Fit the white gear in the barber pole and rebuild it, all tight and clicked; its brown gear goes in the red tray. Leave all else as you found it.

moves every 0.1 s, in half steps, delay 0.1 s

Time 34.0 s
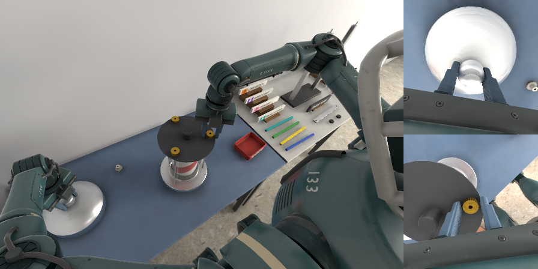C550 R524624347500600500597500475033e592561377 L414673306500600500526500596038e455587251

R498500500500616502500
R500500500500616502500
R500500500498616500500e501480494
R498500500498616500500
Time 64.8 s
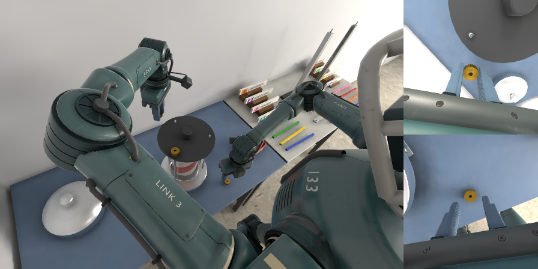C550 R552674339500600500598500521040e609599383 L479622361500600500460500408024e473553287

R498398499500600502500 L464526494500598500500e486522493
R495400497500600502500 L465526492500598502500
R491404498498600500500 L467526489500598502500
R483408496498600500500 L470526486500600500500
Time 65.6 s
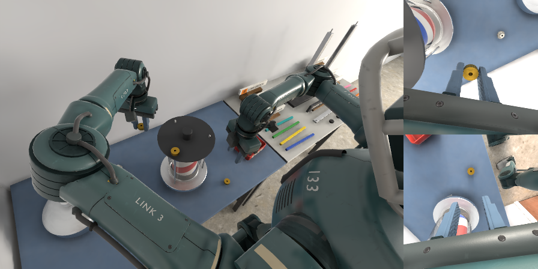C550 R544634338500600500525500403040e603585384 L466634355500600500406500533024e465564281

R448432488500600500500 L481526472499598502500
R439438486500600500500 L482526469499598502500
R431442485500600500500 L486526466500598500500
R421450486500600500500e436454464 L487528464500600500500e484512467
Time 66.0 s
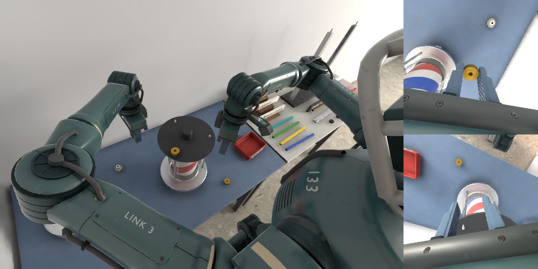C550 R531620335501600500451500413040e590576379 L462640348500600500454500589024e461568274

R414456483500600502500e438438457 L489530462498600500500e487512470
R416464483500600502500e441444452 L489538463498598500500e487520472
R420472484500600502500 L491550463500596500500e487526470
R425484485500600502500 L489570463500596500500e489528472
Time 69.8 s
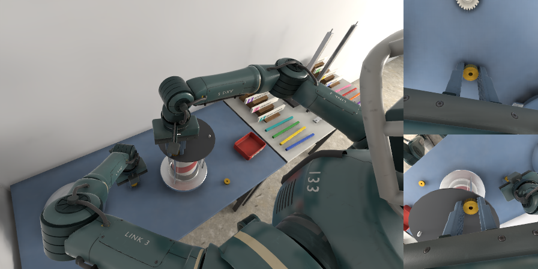C550 R498625329500600500407500463024e566571359 L458691332500600500582500557024e460594270

R495500503502386500500
R495500503500386500500
R495500503500386500500
R494500501500386500500
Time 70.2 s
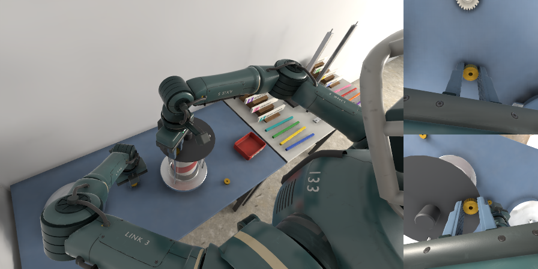C550 R498625329500600500468500405024e566572359 L458691332500600500582500557024e460594270

R494500501500384500500
R494500501500384502500
R494500501500386502500
R494500499500386500500
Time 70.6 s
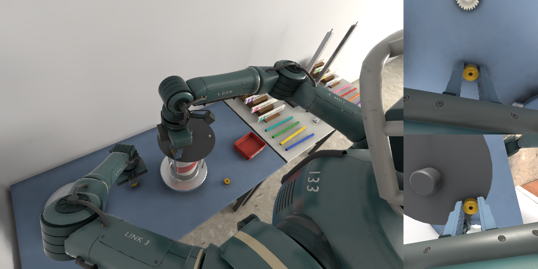C550 R498625329500600500560500420024e566573359 L458691332500600500582500557024e460594270

R494500499500386500500
R494500499500386500500
R496500499498386500500
R496500499498384500500
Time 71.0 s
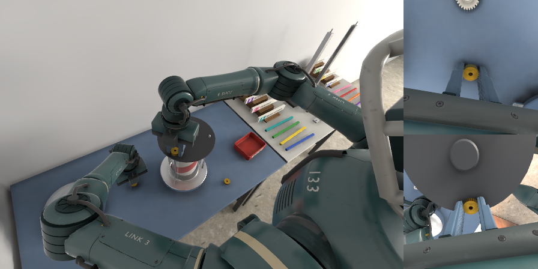C550 R497625329500600500600500493024e566573359 L458691332500600500582500557024e460594270

R496500499500384500500
R496500499500386500500
R498500499500386498500
R498500499500386498500
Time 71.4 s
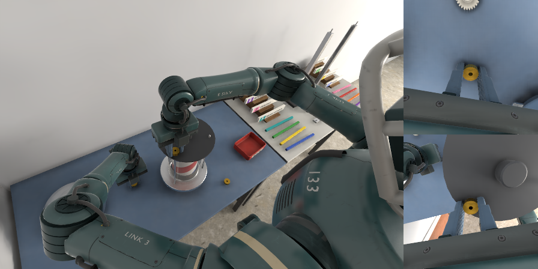C550 R497625329500600500570500571024e566574359 L458691332500600500582500557024e460594270

R498500499500386498500
R498500500500386500500
R498500500500394500500
R498500500500434500500
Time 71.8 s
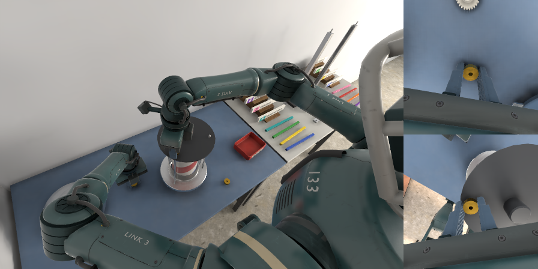C550 R497625329500600500503500600024e566574359 L458691332500600500582500557024e460594270

hold
R498500500500496500500
hold
hold
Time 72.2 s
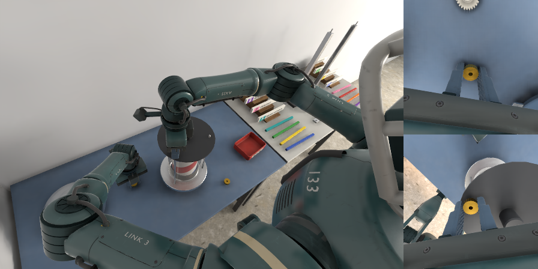C550 R497625329500600500483500599024e566574359 L458691332500600500582500557024e460594270

R498500500500500500510
R498500500500500500509
hold
hold
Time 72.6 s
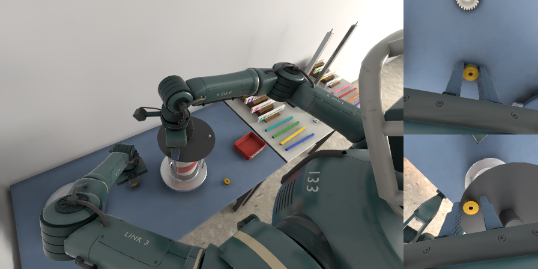C550 R497624329500600500483500599033e566574359 L458691332500600500582500557024e460594270

R500502502500510500500
R500502502500550500500
R498502500500594500500
R498500500500614500500
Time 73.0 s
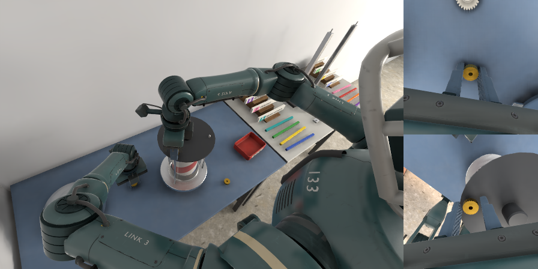C550 R497625329500600500520500598033e566574359 L458691332500600500582500557024e460594270

R500500500500616500500
R500500502500616500500
R499502502500618500500
R498502500500618500500e500508500
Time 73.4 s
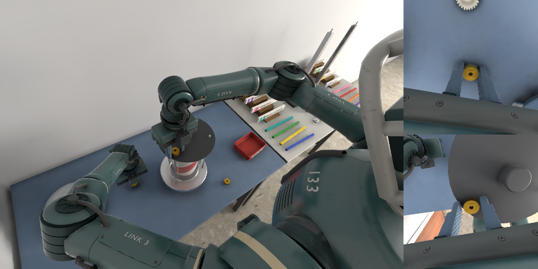C550 R497625329500600500583500556033e566573359 L458691332500600500582500557024e460594270

R500500500498618500500
R500500500500618500500
R498500500500618500500
R498500500500616500500
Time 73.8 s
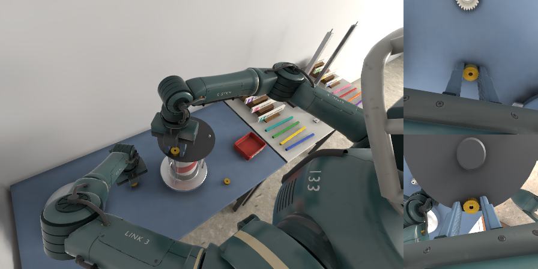C550 R497625329500600500591500459033e566574359 L458691332500600500582500557024e460594270

R498502500500616502500
R498502500500618502500
R500500500500618500500
R500500502500618500500
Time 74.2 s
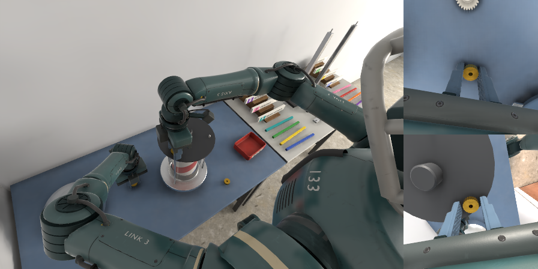C550 R497625329500600500526500403033e566573359 L458691332500600500582500557024e460594270

R499502502500616500500
R498500500500616500500
R500500500500618500500
R500500500500618500500
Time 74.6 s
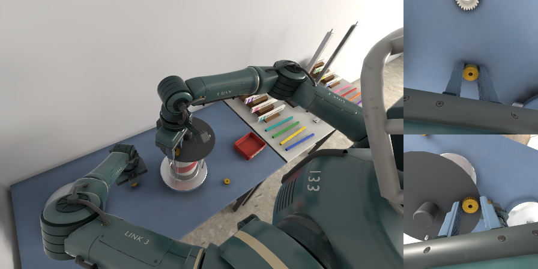C550 R497625329500600500441500419033e566572359 L458691332500600500582500557024e460594270

R498500500500618502500
R498502500500618502500
R500502500498608500488
R500500500498566500500
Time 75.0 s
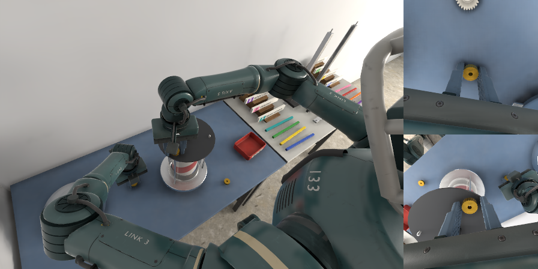C550 R497625329500600500401500484033e566571359 L458691332500600500582500557024e460594270

R499500502500524500500
R496500501
R496500501500492500500
R496500501500450500494
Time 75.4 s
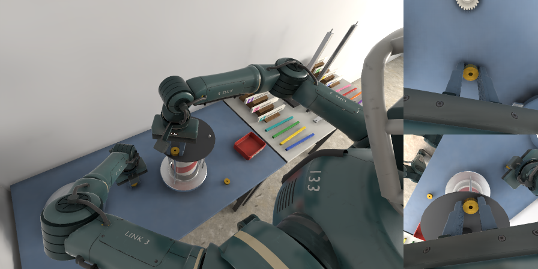C550 R497625329500600500400500502025e566571359 L458691332500600500582500557024e460594270

R496500501500404500500
R496500501500384500500
R496500501500380500500
R496500501500380500500
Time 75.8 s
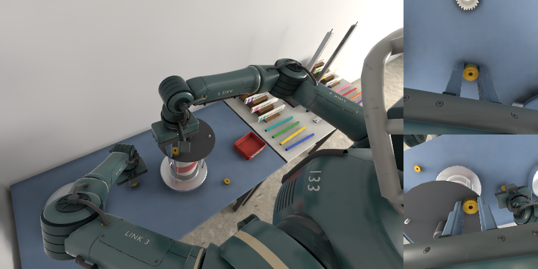C550 R497625329500600500428500430025e566572359 L458691332500600500582500557024e460594270

R496500501500380500500
R496500501500380500500
R496500501500380500500
R496500501500380500500
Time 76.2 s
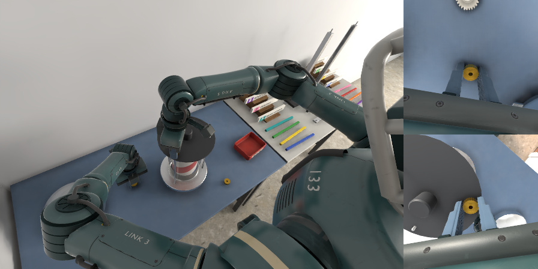C550 R497625329500600500509500400025e566573359 L458691332500600500582500557024e460594270

R496500501500380500500
R496500501500380500500
R496500501500380500500
R496500501500380500500
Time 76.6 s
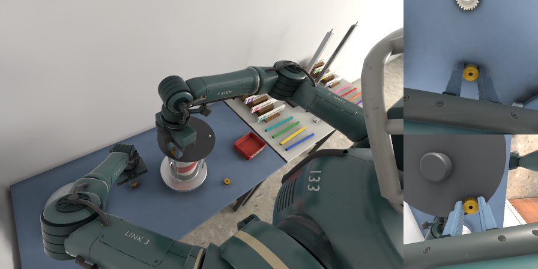C550 R497625329500600500583500445025e566573359 L458691332500600500582500557024e460594270

R496500501500380500500
R496500501500380500500
R496500501500380500500
R496500501500380500500
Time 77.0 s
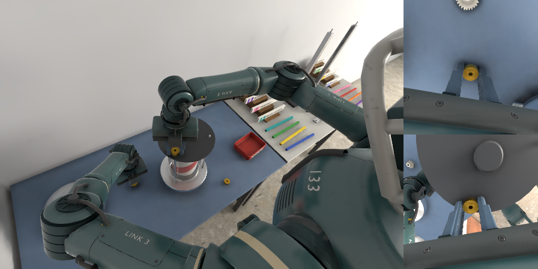C550 R497625329500600500598500520025e566573359 L458691332500600500582500557024e460594270

R496500501500380500500
R496500501500380500500
R496500501500380500500
R496500501500380500500
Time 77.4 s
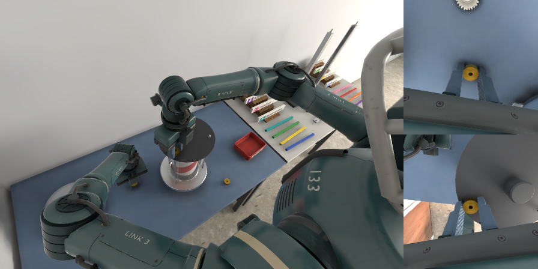C550 R497624329500600500536500593025e566574359 L458691332500600500582500557024e460594270

R496500501500388500500
R496500501500428500500
hold
R496500501500494500500
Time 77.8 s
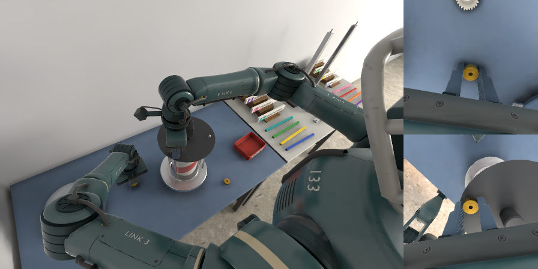C550 R497624329500600500484500599025e566574359 L458691332500600500582500557024e460594270

hold
R496500501500498500510
R496500501500498500508
hold
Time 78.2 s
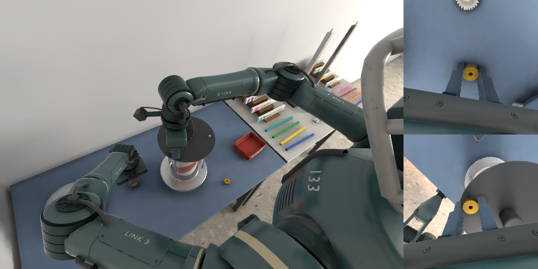C550 R497624329500600500483500599033e566574359 L458691332500600500582500557024e460594270

hold
R500502500500508500500
R498502500500550500500
R498502500500594500500
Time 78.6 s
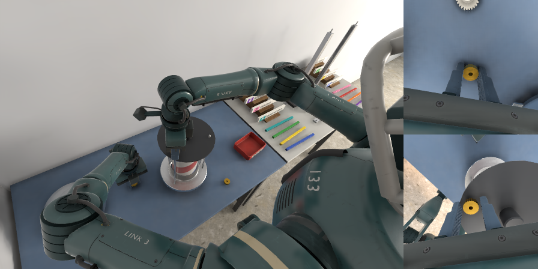C550 R497625329500600500499500600033e566574359 L458691332500600500582500557024e460594270

R500500500500612500500
R500500500500616500500e500504500
R499500502500618500500
R499502502500618500500
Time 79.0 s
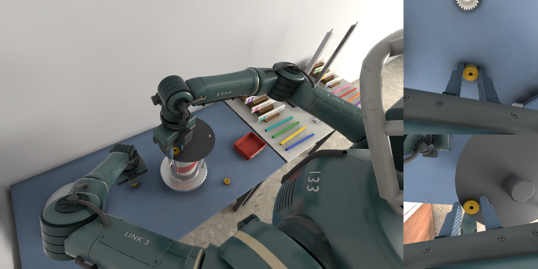C550 R497624329500600500576500565033e566574359 L458691332500600500582500557024e460594270

R498500500500618500500
R500500500500618500500
R500500500500616500500
R500500500500616502500
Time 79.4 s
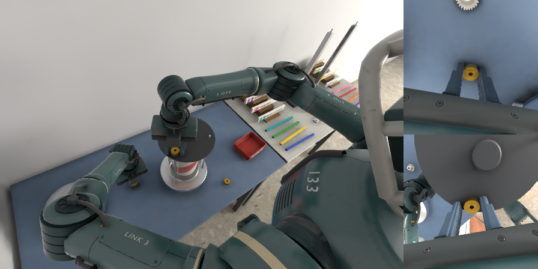C550 R497624329500600500600500492033e566573359 L458691332500600500582500557024e460594270

R498500500500618502500
R498502500500618500500
R498502500500618500500
R500500500500618500500
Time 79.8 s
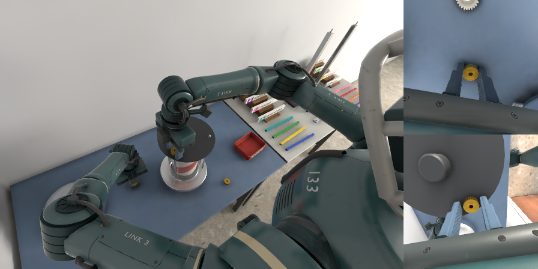C550 R497625329500600500547500412033e566572359 L458691332500600500582500557024e460594270

R500500500500618500500e502504501
R499502502500618500500
R499502502500616500500
R500500500500616500500
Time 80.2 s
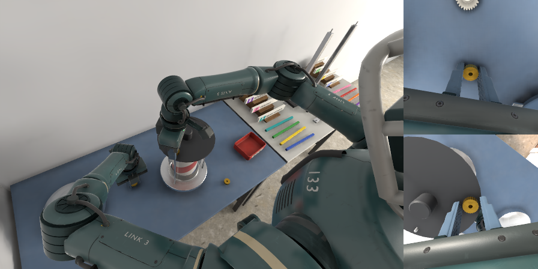C550 R497625329500600500461500408033e566572359 L458691332500600500582500557024e460594270

R500500500500618502500
R498500500500618502500
R498500500500618500500
R500500500500610500488
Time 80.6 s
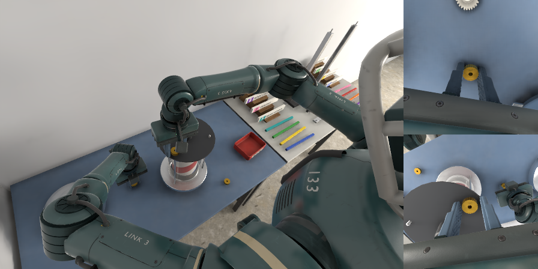C550 R497624329500600500404500474033e566571359 L458691332500600500582500557024e460594270

R500500500500568500500
hold
hold
R496500501498492500500
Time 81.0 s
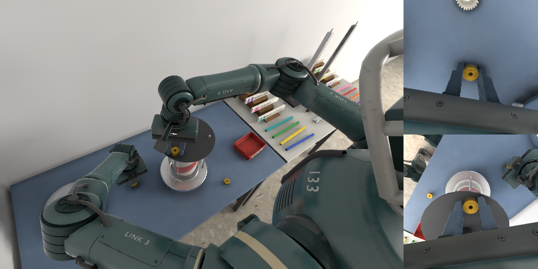C550 R497624329500600500400500504025e566571359 L458691332500600500582500557024e460594270

R496500501498450500494
R496500501500406500500
R496500501500384500500
R496500501500380500500
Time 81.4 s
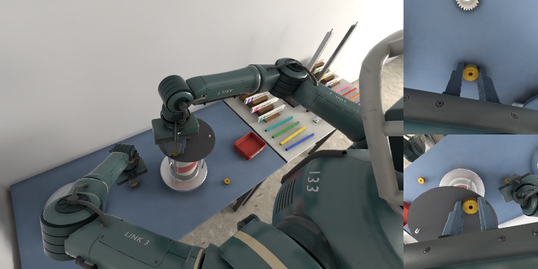C550 R497624329500600500415500448025e566571359 L458691332500600500582500557024e460594270

R496500501500380500500
R496500501500380500500
R496500501500380500500
R496500501500380500500
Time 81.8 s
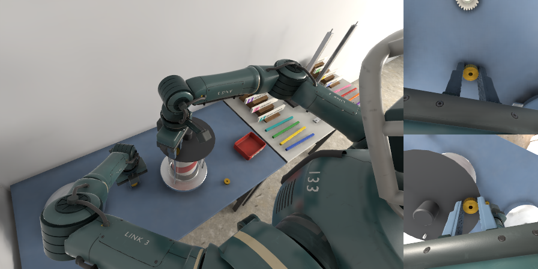C550 R497624329500600500487500401025e566572359 L458691332500600500582500557024e460594270

R496500501500380500500
R496500501500380500500
R496500501500380500500
R496502501500380500500
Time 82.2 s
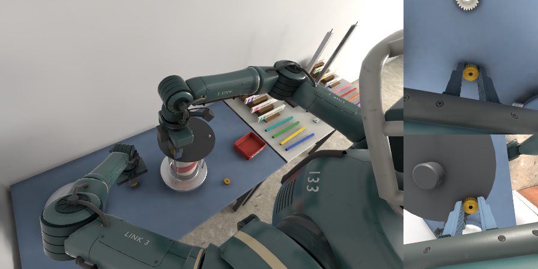C550 R497624329500600500569500428025e566573359 L458691332500600500582500557024e460594270

R496502501498380500500
R496502501498380500500
R496500501500380500500
R496500501500380500500
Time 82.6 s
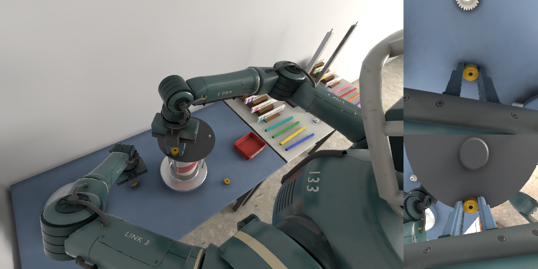C550 R497624329500600500600500497025e566573359 L458691332500600500582500557024e460594270

R496502501500380500500
R496502501500380500500
R496502501500380500500
R496502501500380500500
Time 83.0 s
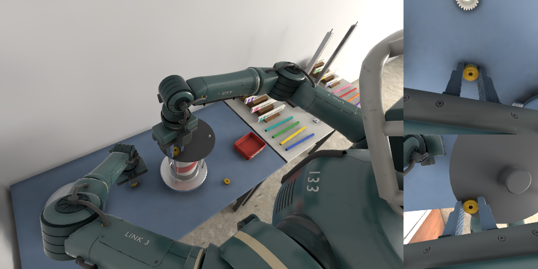C550 R497624329500600500556500583025e566574359 L458691332500600500582500557024e460594270

R496502501500378500500
R496502501500388500500
R496502501500430500500
R496502501500474500500
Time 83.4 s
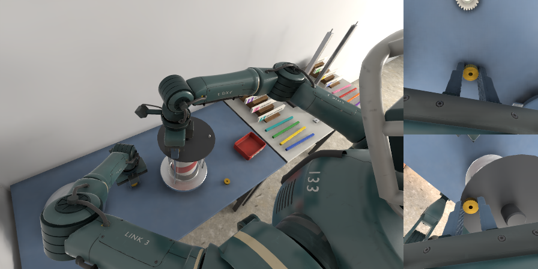C550 R497624329500600500486500599025e566574359 L458691332500600500582500557024e460594270

hold
hold
R498502500500500500500
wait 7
R498500500500500500510
R498500500500500500508
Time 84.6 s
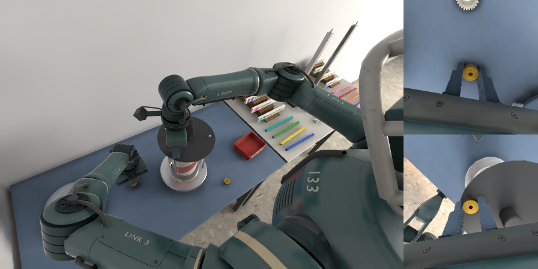C550 R497624329500600500484500599025e566574359 L458691332500600500582500557024e460594270

hold
hold
R500502500500510500500
R498502500500548500500
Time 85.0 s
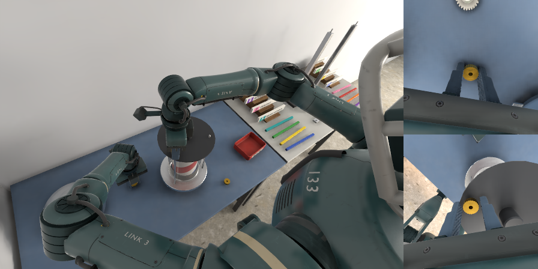C550 R497624329500600500485500599033e566574359 L458691332500600500582500557024e460594270

R497502503500590500500
R498500500500608500500
R500500500500610500500
R500500500500612500500
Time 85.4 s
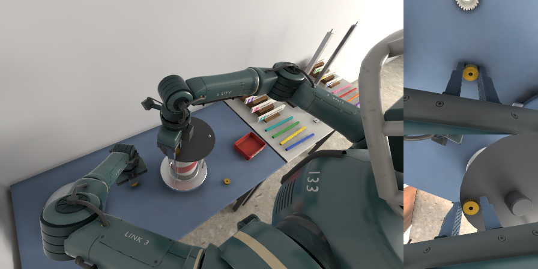C550 R497624329500600500540500592033e566574359 L458691332500600500582500557024e460594270

R499500502500612500500
R498500500500612500500
R498502500500612500500
R500502500500610500500
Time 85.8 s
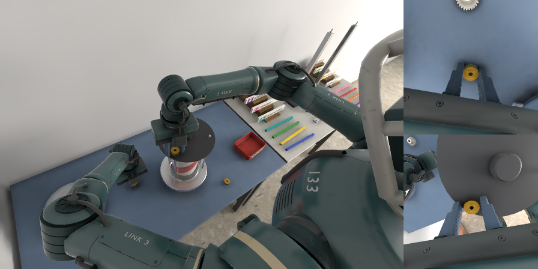C550 R497624329500600500598500520033e566573359 L458691332500600500582500557024e460594270

R500500500500610500500
R498500500500612500500
R498500500500612500500
R500500500500612502500
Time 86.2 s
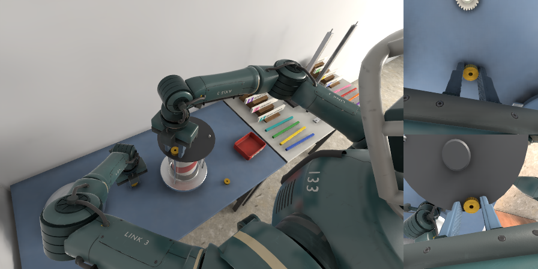C550 R497624329500600500580500440033e566572358 L458691332500600500582500557024e460594270

R500502500500612502500
R499502502500610500500
R499500502500610500500
R500500500500612500500e500500500
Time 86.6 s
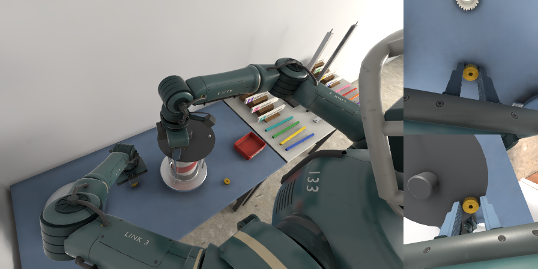C550 R497624329500600500508500400033e566571358 L458691332500600500582500557024e460594270

R500500500500612500500
R498500500500612500500
R498500500500600500488
R500502500500560500500
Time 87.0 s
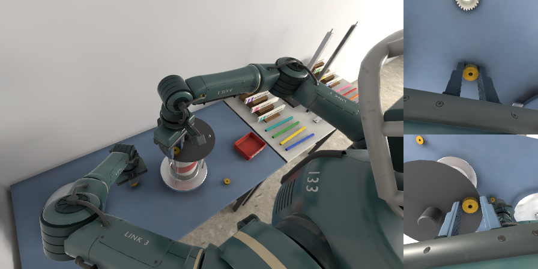C550 R497624329500600500431500427033e566570358 L458691332500600500582500557024e460594270

hold
hold
R498502499500488500500
R498502499498448500495
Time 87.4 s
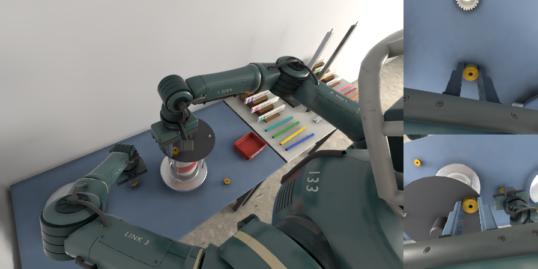C550 R497624329500600501421501439025e566570358 L458691332500600500582500557024e460594270

R498502499498408500500
R498502499500390500500
R498502499500388500500
R498502500500388500500
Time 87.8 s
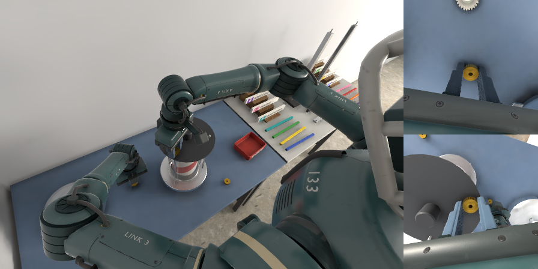C550 R497624329500600500476500403025e566571359 L458691332500600500582500557024e460594270

R500502500500388500500
R498502500500390500500
R499502502500390498500
R499502502500388498500
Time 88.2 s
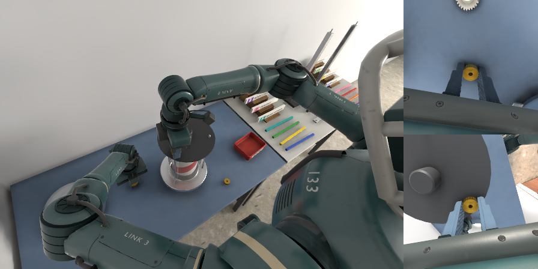C550 R497624329500600500557500418025e566572359 L458691332500600500582500557024e460594270

R499502502500388500500
R499502502500388500500
R497502503500388500500
R497502503500390500500
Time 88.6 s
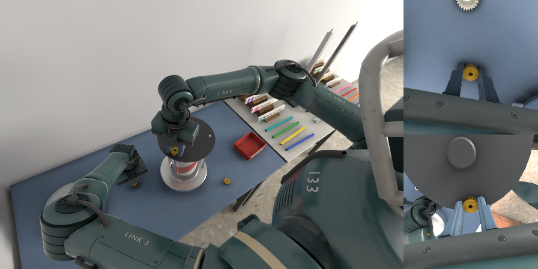C550 R497624329500600500599500489025e566573359 L458691332500600500582500557024e460594270

R497502503500390500500
R497502503500388500500
R495500503500388500500
R495500503500390500500
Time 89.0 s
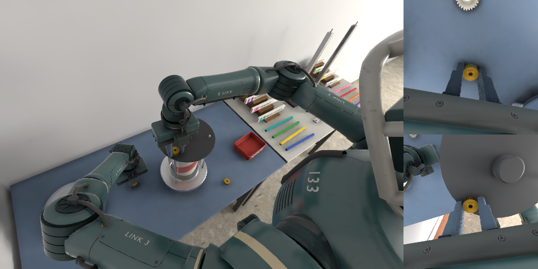C550 R498624329500600500574500567025e566573359 L458691332500600500582500557024e460594270

R495498503500390502500
R495496503500388502500
R494496501500400500500
R494496501500440500500
